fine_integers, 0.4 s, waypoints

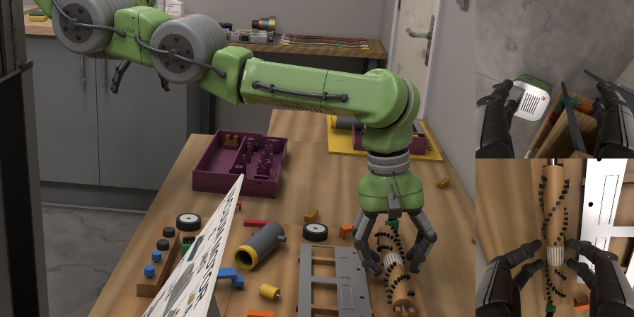R 696 -370 45, 17 0 -99, -99 2 -17, 39, tips 18 -27 147, 18 27 147, -18 27 147, -18 -27 147. L 90 528 58, 0 0 -100, 92 39 0, 126, tips 18 74 147, 18 -74 147, -18 -74 147, -18 74 147. Base. Camera 518 -1261 524, -7 93 -35, 99 9 4
69562,-36973,4521,-21120,21501,-1839,3864,1847,-2745,14652,1842,2719,14695,-1842,2708,14666,-1842,-2739,14655,9025,52807,5767,-17285,-26200,-35,12610,1842,7399,14658,1842,-7406,14654,-1842,-7406,14654,-1842,7407,14654,0,0,0

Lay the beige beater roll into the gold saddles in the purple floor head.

69588,-36989,4420,-21123,21501,-1839,1484,1846,-1731,14660,1842,1737,14660,-1842,1787,14631,-1842,-1770,14662,9026,52818,5760,-17283,-26194,-32,12610,1842,7400,14657,1842,-7408,14653,-1842,-7408,14654,-1842,7408,14653,-10,-7,1
